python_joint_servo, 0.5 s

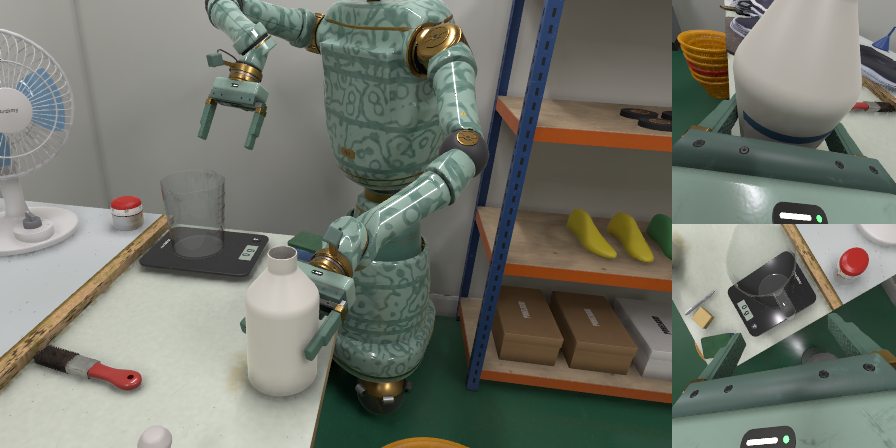R joints 116 5 -106 91 -125 72 -132, 556 82 213, 47 22 -86, 44 -90 1, 110. L joints 55 49 -59 58 -20 -31 -67, 709 547 72, 89 38 -26, 39 -92 -1, 96. Torso joints 257. Camera 985 1006 495, -56 -71 -43, -80 60 4
right.servo_j([2.021, 0.079, -1.849, 1.593, -2.188, 1.256, -2.306])
right.gripper.move(0.110)
left.servo_j([0.965, 0.853, -1.032, 1.004, -0.353, -0.547, -1.176])
left.gripper.move(0.096)
torso.move(0.257)

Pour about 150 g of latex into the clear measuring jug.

right.servo_j([2.022, 0.081, -1.849, 1.596, -2.189, 1.257, -2.304])
left.servo_j([0.986, 0.887, -1.048, 1.059, -0.268, -0.574, -1.229])
left.gripper.move(0.090)
